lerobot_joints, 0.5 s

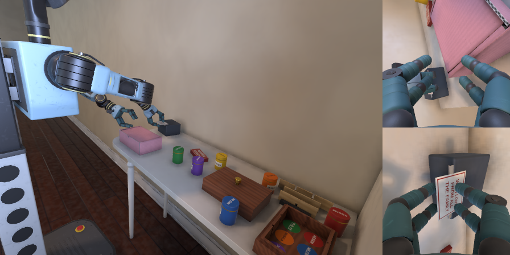R joints 74 -3 -96 58 38 -73 89, 628 22 842, 62 -17 -77, 74 -19 64, 25, tips 19 -21 131, 19 20 131, -19 21 131, -19 -21 131. L joints 68 63 -103 116 111 -5 -37, 456 70 864, 40 -80 -45, -37 31 -88, 42, tips 18 29 131, 19 -29 131, -19 -29 131, -19 29 131. Torso joints 671. Base. Camera -155 -844 1217, 75 58 -32, 63 -77 10
{"right_j1.pos": 74.4, "right_j2.pos": -3.3, "right_j3.pos": -96.1, "right_j4.pos": 57.7, "right_j5.pos": 38.3, "right_j6.pos": -72.9, "right_j7.pos": 88.6, "right_grip.pos": 22, "right_thumb_x.pos": 18.6, "right_thumb_y.pos": -20.7, "right_thumb_z.pos": 131.0, "right_index_x.pos": 18.6, "right_index_y.pos": 20.4, "right_index_z.pos": 130.6, "right_middle_x.pos": -18.6, "right_middle_y.pos": 20.6, "right_middle_z.pos": 131.2, "right_ring_x.pos": -18.6, "right_ring_y.pos": -20.5, "right_ring_z.pos": 131.2, "left_j1.pos": 68.0, "left_j2.pos": 63.0, "left_j3.pos": -102.9, "left_j4.pos": 116.2, "left_j5.pos": 111.4, "left_j6.pos": -4.6, "left_j7.pos": -36.9, "left_grip.pos": 37, "left_thumb_x.pos": 18.5, "left_thumb_y.pos": 29.1, "left_thumb_z.pos": 131.0, "left_index_x.pos": 18.6, "left_index_y.pos": -28.8, "left_index_z.pos": 131.1, "left_middle_x.pos": -18.6, "left_middle_y.pos": -29.3, "left_middle_z.pos": 130.9, "left_ring_x.pos": -18.6, "left_ring_y.pos": 29.0, "left_ring_z.pos": 131.3, "t1.pos": 671.0, "forward.pos": 0.0, "left.pos": 0.0, "turn_left.pos": 0.0}

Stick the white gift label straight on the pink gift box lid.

{"right_j1.pos": 74.3, "right_j2.pos": -3.6, "right_j3.pos": -95.8, "right_j4.pos": 55.9, "right_j5.pos": 38.3, "right_j6.pos": -71.7, "right_j7.pos": 87.5, "right_grip.pos": 20, "right_thumb_x.pos": 18.6, "right_thumb_y.pos": -18.3, "right_thumb_z.pos": 131.0, "right_index_x.pos": 18.6, "right_index_y.pos": 18.6, "right_index_z.pos": 130.6, "right_middle_x.pos": -18.6, "right_middle_y.pos": 18.0, "right_middle_z.pos": 131.2, "right_ring_x.pos": -18.6, "right_ring_y.pos": -18.0, "right_ring_z.pos": 131.3, "left_j1.pos": 67.8, "left_j2.pos": 62.9, "left_j3.pos": -102.9, "left_j4.pos": 116.0, "left_j5.pos": 111.3, "left_j6.pos": -4.3, "left_j7.pos": -37.1, "left_grip.pos": 44, "left_thumb_x.pos": 18.4, "left_thumb_y.pos": 36.1, "left_thumb_z.pos": 131.5, "left_index_x.pos": 18.6, "left_index_y.pos": -29.2, "left_index_z.pos": 131.1, "left_middle_x.pos": -18.6, "left_middle_y.pos": -29.0, "left_middle_z.pos": 130.9, "left_ring_x.pos": -18.6, "left_ring_y.pos": 28.7, "left_ring_z.pos": 131.3, "t1.pos": 670.8, "forward.pos": 0.0, "left.pos": -0.1, "turn_left.pos": 0.0}
